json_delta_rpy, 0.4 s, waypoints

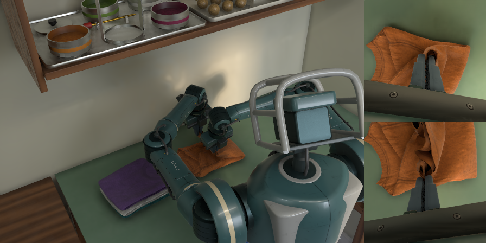R 489 6 95, 35 -9 -93, 14 -98 15, 3. L 610 19 96, 20 -12 -97, 14 -98 15, 3. Base. Camera -548 514 1075, 75 -28 -59, -38 -93 -4

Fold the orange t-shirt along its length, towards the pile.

{"right": {"position": {"x": -2.8, "y": 29.6, "z": -18.7}, "rotation": {"roll": -5.7, "pitch": -0.8, "yaw": 0.0}, "grip": 0.00}, "left": {"position": {"x": -2.3, "y": 29.9, "z": -18.1}, "rotation": {"roll": -5.9, "pitch": -0.7, "yaw": 0.1}, "grip": 0.05}, "base": {"forward": 0.0, "left": -0.1, "turn_left": 0.0}}
